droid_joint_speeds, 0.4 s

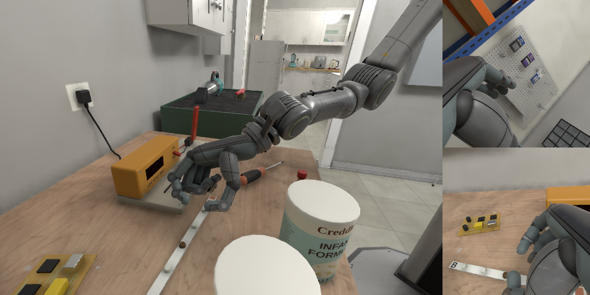R joints 26 11 65 -9 -37 81, 821 -328 64, 56 37 -74, 60 -80 4, 15, tips 20 33 128, 21 79 129, 7 52 88, -12 48 78, -25 46 71. L joints -2 14 91 12 24 77, 636 337 256, 79 -59 17, -48 -77 -42, 114, tips 18 13 147, 25 -124 148, 5 -124 149, -15 -125 145, -33 -123 122. Torso joints 917. Camera 943 -73 315, -51 -75 -42, -83 55 3

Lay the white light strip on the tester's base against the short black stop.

[0.01, 0.00, -0.03, -0.01, 0.01, 0.01, 0.87, 0.000, 0.000, 0.000, 0.000, 0.000, 0.000, 0.000, 0.000, 0.000, 0.000, 0.000, 0.000, 0.000, 0.000, 0.000, 0.00, 0.00, 0.00, 0.00, 0.00, 0.00, 0.00, 0.000, 0.000, 0.000, 0.000, 0.000, 0.000, 0.000, 0.000, 0.000, 0.000, 0.000, 0.000, 0.000, 0.000, 0.000, 0.000]
